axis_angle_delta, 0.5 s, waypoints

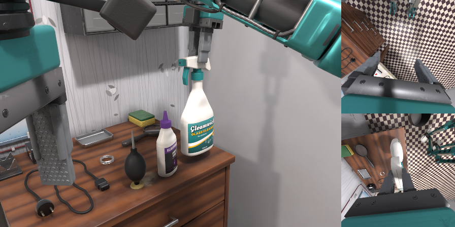R 301 -593 295, 12 13 -98, -72 70 0, 24. L 410 -3 292, 0 0 -100, 0 100 0, 94. Camera 282 150 426, 12 -93 -36, -99 -11 -4

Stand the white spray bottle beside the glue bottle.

right position: 0.9 0.3 -1.1; rotation: -0.29 0.27 -0.92 0.1; gripper: 0.8
left position: 0.0 0.1 0.0
